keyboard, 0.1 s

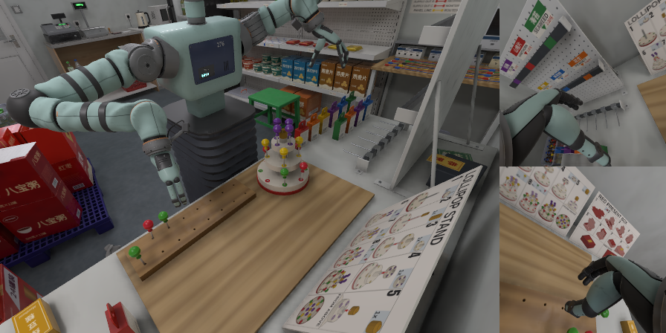R -204 405 433, 6 100 2, 33 0 -94, 40, tips 13 13 105, 18 66 105, 3 66 106. L 233 220 804, 0 100 0, -96 0 28, 81, tips 13 10 103, 18 -89 104, 3 -90 105. Base. Camera 577, -4 61 79, 100 7 0

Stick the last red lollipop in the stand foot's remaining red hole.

R> a20 f10 s6 e1 x1
